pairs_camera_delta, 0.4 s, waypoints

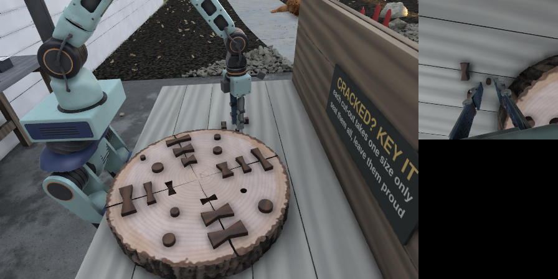R 101 -66 949, 8 80 59, 35 53 -77, 32. Base. Camera 574, -8 -80 -59

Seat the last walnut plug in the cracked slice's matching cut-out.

position x=+1 y=+18 z=+11 rotation rx=-0.2 ry=+0.3 rz=-0.4 | base forward=+0 left=+0 turn_left=+0.0
